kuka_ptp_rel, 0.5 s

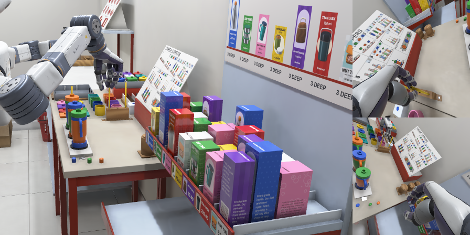R joints 100 71 -65 119 103 -82 12, 443 -250 1164, 0 0 -100, 77 64 0, 24, tips 15 27 125, 24 66 125, 6 66 125, -10 40 66, -21 39 59. L joints 83 70 -72 94 105 -69 -27, 554 340 1032, 0 0 -100, -64 77 0, 9, tips 15 -34 124, 24 -58 126, 7 -58 126, -10 -41 66, -21 -39 60. Torso joints 669. Base. Camera 228 -1577 1471, 32 90 -29, 95 -32 5

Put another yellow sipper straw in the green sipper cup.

R: GRIP(24.0)
L: GRIP(0.0)
L: SET_thumb({thumb_x 0.2, thumb_y -2.4, thumb_z -0.7})
L: SET_index({index_x 0.1, index_y 5.9, index_z 0.2})
L: SET_middle({middle_x -0.9, middle_y 5.7, middle_z -0.6})
